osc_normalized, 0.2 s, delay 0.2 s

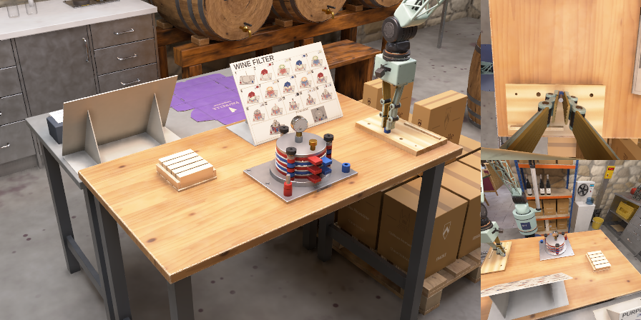R 759 -99 40, 0 0 -100, 99 -14 0, 12. Camera -432 1355 899, 72 -49 -48, -57 -82 -2

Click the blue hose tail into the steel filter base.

[0.000, 0.000, 0.088, 0.000, 0.000, 0.000, 1.00]
